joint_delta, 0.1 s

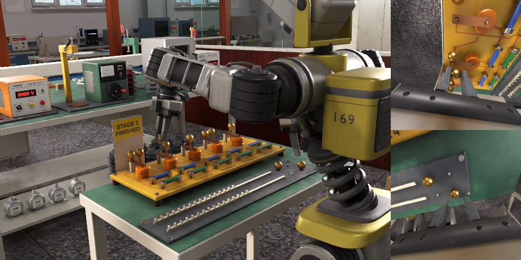R joints 64 70 -78 137 87 -94 68, 244 -239 66, -24 0 -97, -2 -100 0, 37. L joints 98 1 -112 50 -79 88 129, 565 71 119, 2 23 -97, -99 12 1, 23. Torso joints 389. Base. Camera -460 820 483, 73 -63 -27, -66 -75 -3

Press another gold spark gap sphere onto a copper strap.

R488495492497483506490500 L480482494440502504529477 B500500500
